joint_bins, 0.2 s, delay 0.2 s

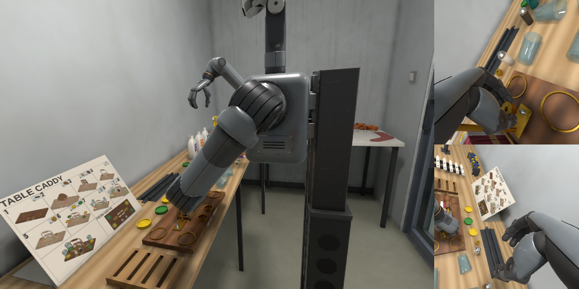R joints 10 67 32 125 100 -100 -7, 439 -349 440, 0 0 -100, 71 71 0, 46, tips 17 15 124, 26 78 125, 6 78 125, -15 78 121. L joints 40 14 -83 104 4 -87 68, 399 -133 83, 4 16 -99, -90 43 4, 20, tips 16 -27 123, 25 -63 125, 6 -65 125, -14 -42 57. Torso joints 739. Base. Camera 16 722 545, 30 -91 -27, -95 -29 -6

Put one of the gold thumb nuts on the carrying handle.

128 128 128 128 128 128 128 123 128 128 128 128 128 128 128 128 128 128 128 128 126 128 126 126 124 132 131 13 128 128 128 128 128 128 128 128 128 128 128 128 128 128 128 128
